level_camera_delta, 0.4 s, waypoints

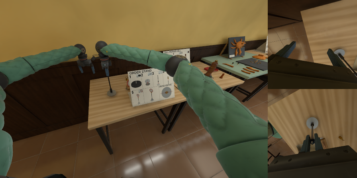R -221 388 661, 0 100 0, -18 0 98, 15. L -448 435 778, 0 100 0, 99 0 -10, 110. Camera 617, 0 64 77, 100 0 0

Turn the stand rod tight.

R499502500500536500516 L500500500
